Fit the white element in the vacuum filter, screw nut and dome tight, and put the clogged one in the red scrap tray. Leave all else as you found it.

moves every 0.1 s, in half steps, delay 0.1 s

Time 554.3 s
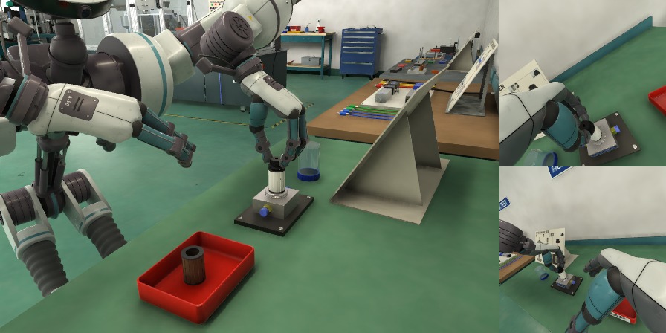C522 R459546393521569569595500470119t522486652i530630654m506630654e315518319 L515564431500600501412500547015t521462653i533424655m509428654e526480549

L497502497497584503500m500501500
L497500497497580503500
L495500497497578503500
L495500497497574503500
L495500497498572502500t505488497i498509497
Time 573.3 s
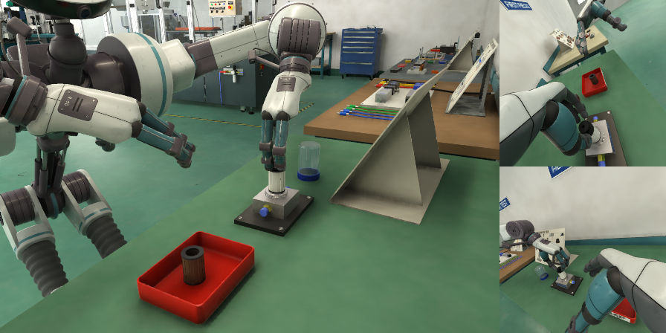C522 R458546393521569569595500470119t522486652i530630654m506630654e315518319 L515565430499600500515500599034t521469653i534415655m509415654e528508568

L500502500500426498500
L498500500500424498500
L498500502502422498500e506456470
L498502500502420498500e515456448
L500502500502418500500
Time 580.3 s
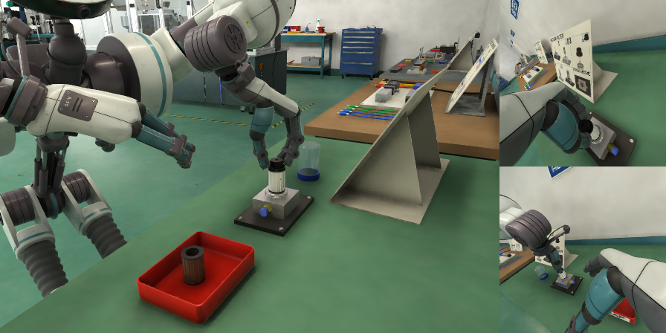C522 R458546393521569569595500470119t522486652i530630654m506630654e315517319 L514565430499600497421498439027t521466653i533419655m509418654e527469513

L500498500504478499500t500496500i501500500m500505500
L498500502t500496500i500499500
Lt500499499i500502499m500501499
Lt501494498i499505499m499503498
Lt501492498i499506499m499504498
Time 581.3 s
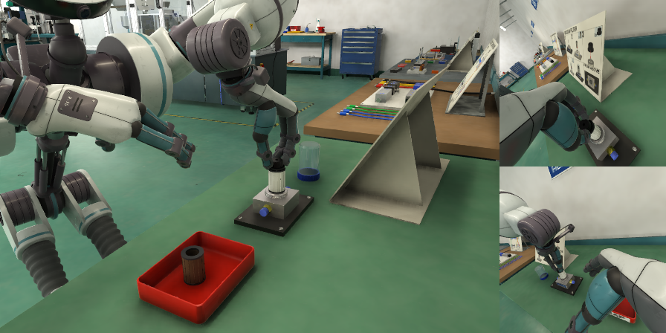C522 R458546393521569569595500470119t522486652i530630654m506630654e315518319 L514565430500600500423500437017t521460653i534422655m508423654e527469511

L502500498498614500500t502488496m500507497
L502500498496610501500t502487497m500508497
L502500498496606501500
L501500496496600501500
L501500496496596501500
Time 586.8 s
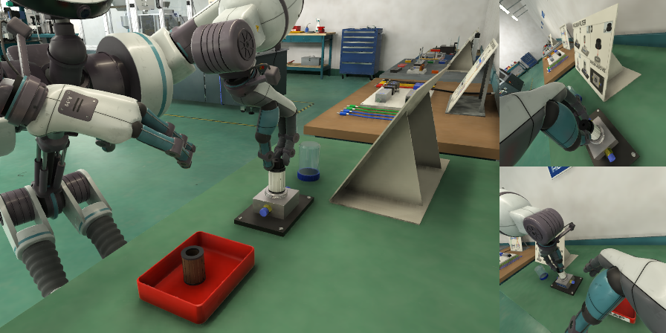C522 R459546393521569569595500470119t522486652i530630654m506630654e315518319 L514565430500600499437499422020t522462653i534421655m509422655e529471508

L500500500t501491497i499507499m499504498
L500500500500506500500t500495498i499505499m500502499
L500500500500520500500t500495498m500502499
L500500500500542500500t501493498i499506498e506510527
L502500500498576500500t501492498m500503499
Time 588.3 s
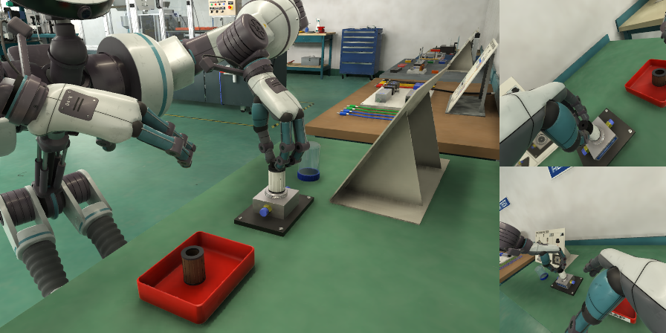C522 R459546393521569569595500470119t522486652i530630654m506630654e315518319 L515565431501600501435500576017t519461652i534424654m508423654e529499562

L499498496498576502500
L497498497498574502500
L497498497498574502500
L497498497498574502500t505486497
L497498497500574502500e516506480
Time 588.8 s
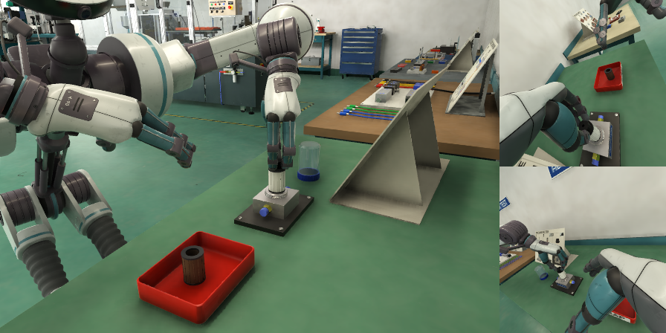C522 R459546393521569569595500470119t522486652i530630654m506630654e315518319 L516565430501600500497500600017t520461653i534424654m508423654e527509570

L497498497500576502500
L497498497500580502500
L497500497502586502500m500501499
L495500497502584502500t502490498i499505499
L495498497503568503500t500498499i500502499m500501500
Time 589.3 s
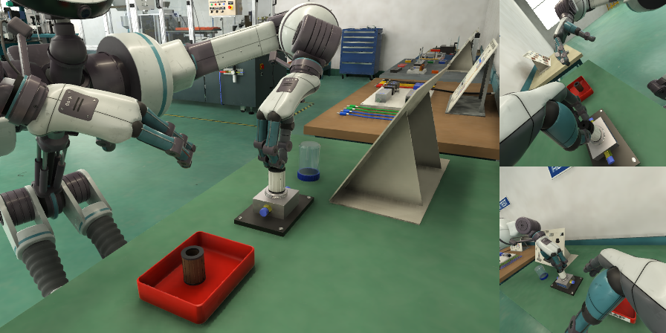C522 R459546393521569569595500470119t522486652i530630654m506630654e315518319 L516565430501600498562500579015t522461653i534423654m508426652e532508561

L496498499503548503500t499501500i500501500m500499501
Li500499500
L496500501504500501500t499500500m500498500
L498500500504470499500t500500499i500499500m500498500e493508524
L498500502502444500500t500503500i500497500m500496500
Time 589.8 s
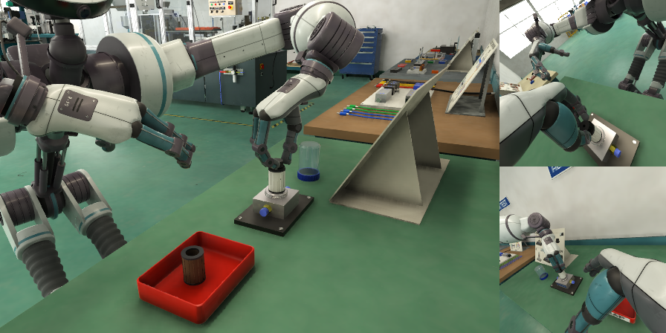C522 R459546393521569569595500470119t522486652i530630654m506630654e315518319 L516565430500600499584501554019t522464654i534422654m508426653e536506551

L497500503500426500500t500506500i500494500m500492501
L497500505500416500500t500506500m500492501
L497500503500416500500t500503500i500496500
L498500500498420500500m501497501
L498500500498424500500e481506535
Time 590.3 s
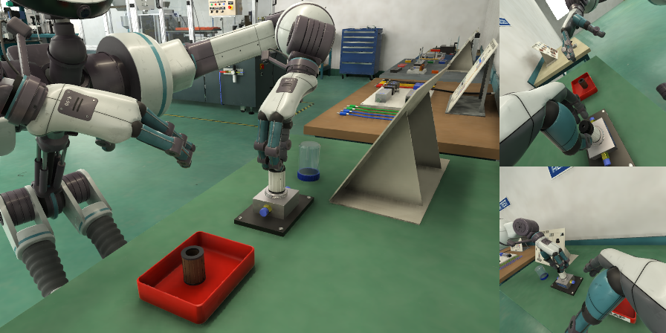C522 R458546393521569569595500470119t522486652i530630654m506630654e315518319 L516565430500600500537499593033t521470653i534416654m508416654e530508565

L498500502500426500500
L498500502500426500500
L498500500500426498500e497478495
L498500500502424498500
L498502500502422498500
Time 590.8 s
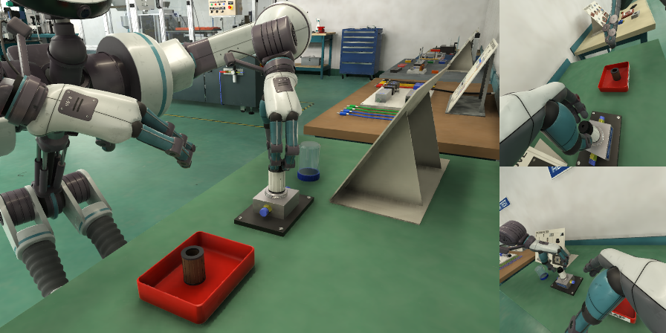C522 R459546393521569569595500470119t522486652i530630654m506630654e315518319 L515565430499600499473500596034t521470653i534415654m509415655e527506569

L500502500502420500500e514450444
L498502500502416500500
L498502500502410498500e517422398
L498500498503404497500
L496500499503400497500e504404356
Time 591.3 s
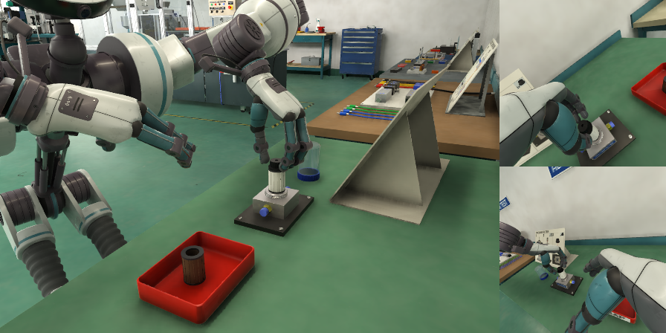C522 R459546393521569569595500470119t522486652i530630654m506630654e315518319 L515565430499600499416499554034t521470653i534415654m509415655e530492555

L498500498504394499500
L498500498506390499500e494426350
L498500498506388499500t500497500i500502500m500503500
L498500498506388499500t500493500i500505500m500506500
L498500500506398499500t500490500i500508500m500509500e489474402
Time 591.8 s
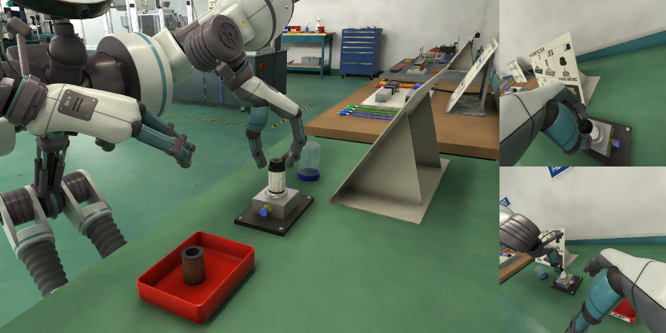C522 R458546393521569569595500470119t522486652i530630654m506630654e315518319 L514565430499600498403498475034t521470653i534415654m509415655e529473521

L498498500506430499500t500495500i500510500m500505500
L498500500504462499500t500496500i500501500m500501499
Lt500499500i499501500m500503499
Lt500493498i499503499m499506498
Lt501488496i498507498m499508498
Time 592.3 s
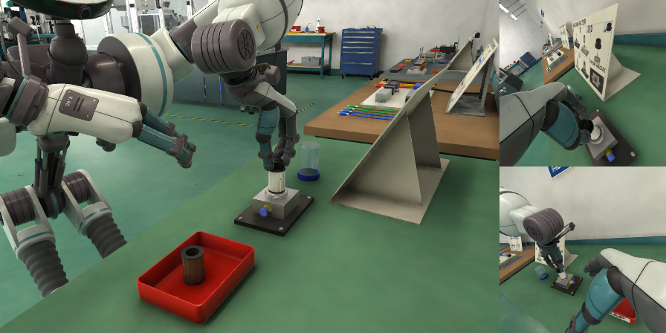C522 R459546393521569569595500470119t522486652i530630654m506630654e315518319 L514565430500600499437499422020t522461654i534421655m509421655e528469508

Lt501486496i498509497m499508497
L500500502502504500500t501482494i498512496m500510496
L500500502500518500500t503473489i498516494m500514493
L500500500500534500500t502475490i498514495m500513494e507508523
L500498500498554500500t502479492i498512496m500511495
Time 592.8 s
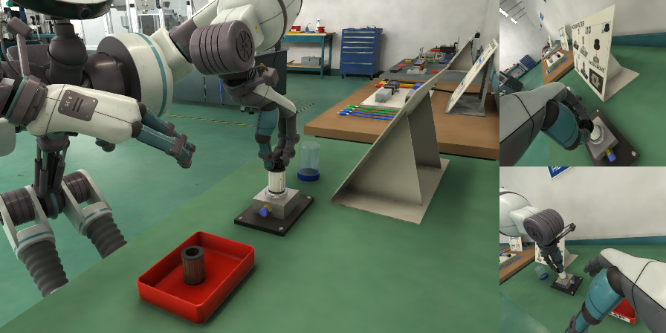C522 R459546393521569569595500470119t522486652i530630654m506630654e315518319 L514565430500600500433500426016t522459653i534423654m509423655e528469508

L502500500498568500500t502480493
L502500500498576500500t503476492i497513496m499513494e510522574
L502498500498576500500t504472490i497514496m499515494
L502498500496576501500t504471489i497515495m499516493
L502498500496574501500i497515495
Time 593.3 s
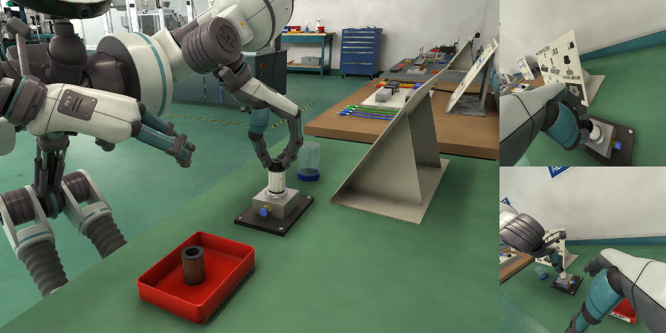C522 R458546393521569569595500470119t522486652i530630654m506630654e315518319 L514565430500600501403500474015t520459652i535423654m508422655e530474522

L502498500496574501500t506473490i497514495m500515493e508560605
L502498498496576501500t506474490i497513495
L502498498497576503500t506475491
L502498498498574502500i497512496m499514494
L502498498498574502500t507475491
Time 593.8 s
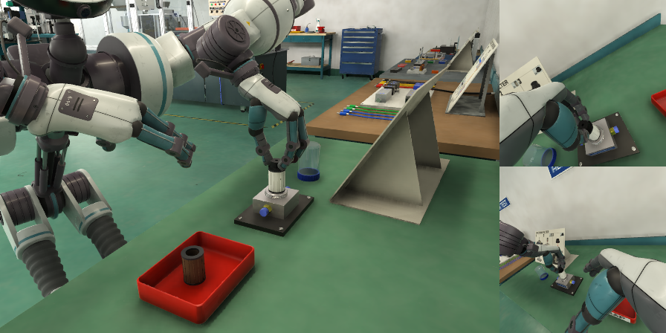C522 R459546393521569569595500470119t522486652i530630654m506630654e315517319 L515565431501600501408500540015t519459652i534424654m509422655e531487547

L502498498497576503500m500513494e489584590
L502498498497576503500
L502498498497570503500t507476491i498511496
L499496496497552503500i498512496
L499496494499534504500
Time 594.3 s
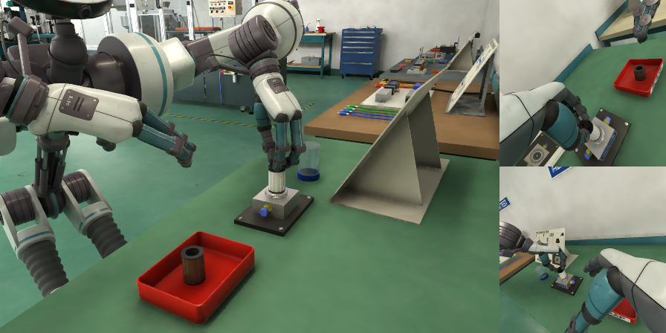C522 R459546393521569569595500470119t522486652i530630654m506630654e315518319 L515565431502600500452500588015t520459653i534424654m509423655e528504566

L499496494499526504500
L497496497498524502500t504475491m500511495
L497496497498524502500
L497496497500524502500
L497496497500524502500
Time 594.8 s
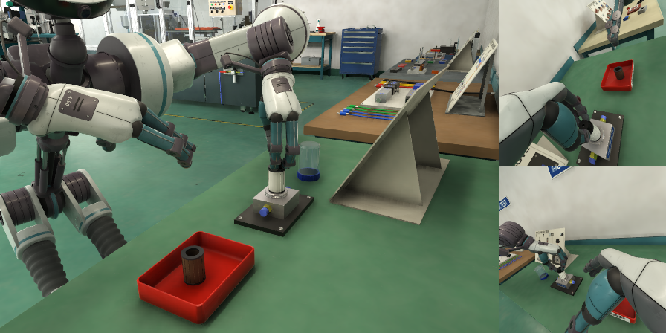C522 R459546393521569569595500470119t522486652i530630654m506630654e315518319 L516565431501600499475501597015t521460653i534424654m509424655e527508570

L495496497500524502500
L500500498500498500500
hold
hold
L500500498
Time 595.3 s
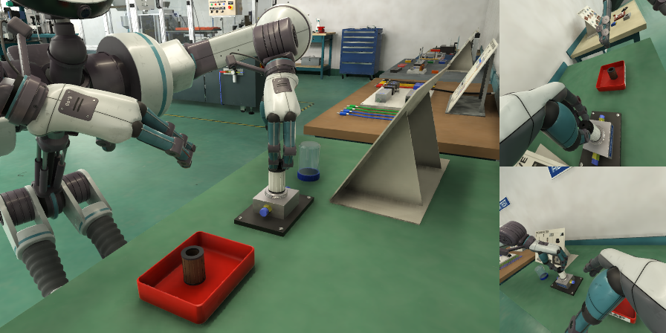C522 R458546393521569569595500470119t522486652i530630654m506630654e315518319 L516565430502600499485501599015t521460653i534424654m509424655e527509570

hold
Lt505473490m499512494
L497498497503508503500t506466486i497516494m499515492
L497496495504518507500t506465486m499516492
L497496495504526507500
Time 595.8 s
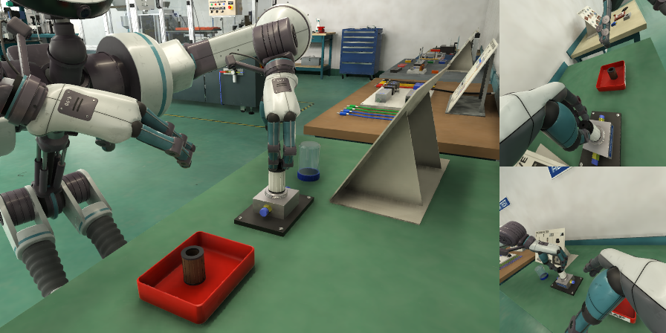C522 R458546393521569569595500470119t522486652i530630654m506630654e315518319 L516565431502600499487501599015t521460653i534424654m509424655e527509570

L497496495501526506500i496516494
L498500500500490498500
L498500500
hold
hold
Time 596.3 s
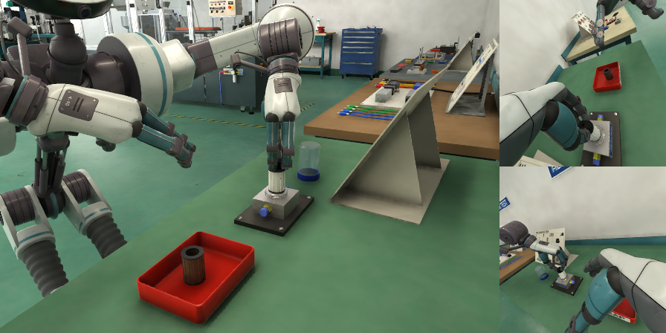C522 R459546393521569569595500470119t522486652i530630654m506630654e315518319 L516565430502600499494501600015t521460653i534424654m508424654e527509570

hold
L500500498501508504500
L500500498503516505500
L500500500503520505500
L500500498503522505500
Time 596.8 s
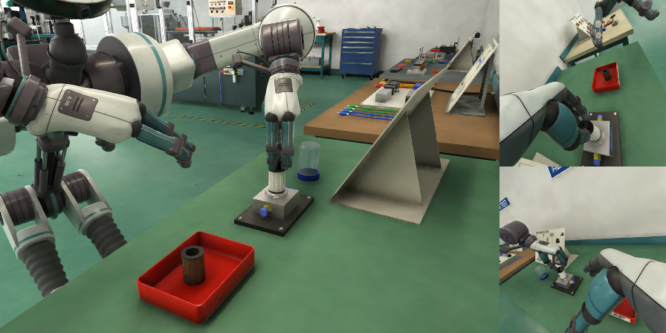C522 R458546393521569569595500470119t522486652i530630654m506630654e315518319 L516565430501600499496501600015t521460653i534424654m508424654e527509570

L498500498501522504500
L498500498500522502500
L496500499500522502500
L496500499503522503500t502466485i497518493m500514493
L496500499503518503500
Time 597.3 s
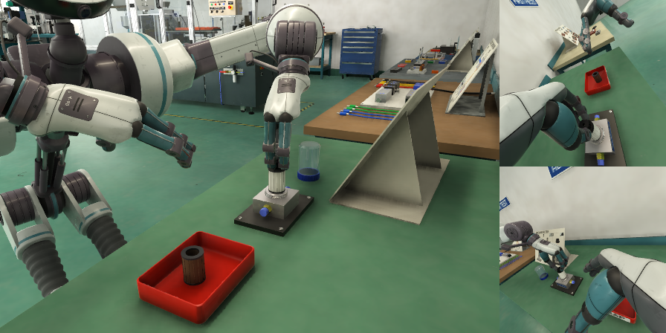C522 R459546393521569569595500470119t522486652i530630654m506630654e315518319 L516566430500600499517501599015t524459653i534423654m508425654e528509569

L496500499502512502500
L496500501500508502500t500466486
L496500501500508502500
L496500499503508503500
L496500499503508503500
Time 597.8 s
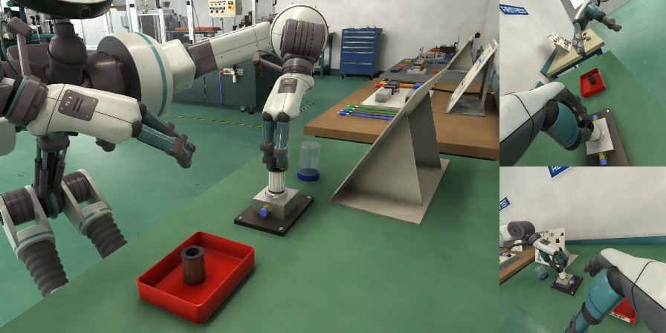C522 R459546393521569569595500470119t522486652i530630654m506630654e315518319 L516566430500600499527501596015t524459653i534422654m508425654e528509568

L494500499502510502500
L494500499502510502500
L496500499502508502500t499467486
L496500501503508503500
L496498501503508503500
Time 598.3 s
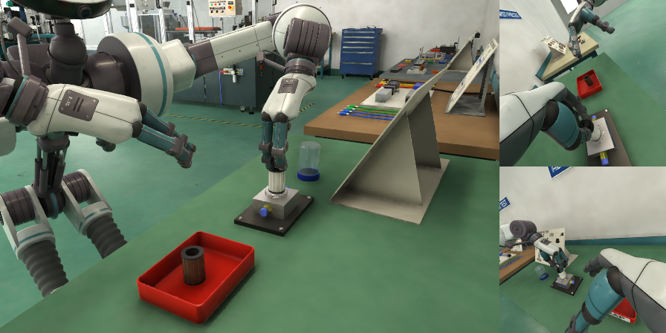C522 R459546393521569569595500470119t522486652i530630654m506630654e315518319 L516566430500600499534500594015t524459653i534422654m508425654e529509567

L494500499502508502500
L494500501502508502500
L494498501502510502500t498467486
L494500501503510503500
L494500501503508503500
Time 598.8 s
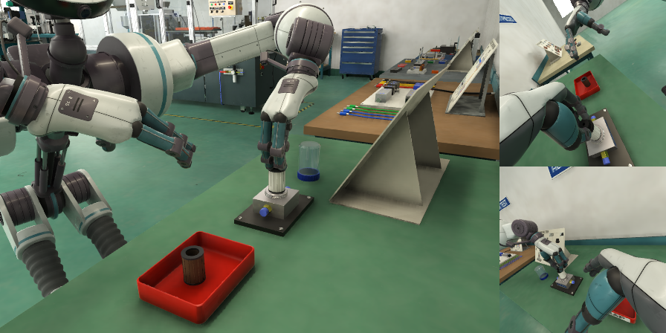C522 R459546393521569569595500470119t522486652i530630654m506630654e315518319 L516566430500600499539500592015t524459653i534422654m508425654e530509565

L498500500500500500500
Lt497467486
hold
hold
hold
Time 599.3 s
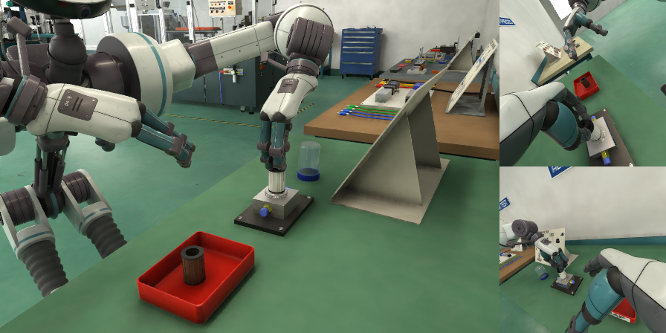C522 R458546393521569569595500470119t522486652i530630654m506630654e315518319 L516566430501600499541501591015t523459653i534422654m508425654e530509566

Lt497473490i497516495m500511495
Lt499490497i499506498m500504498
Lt500501500i500499500m500499500
hold
Lm500499500
L500500500t499500500i500499500m500499500
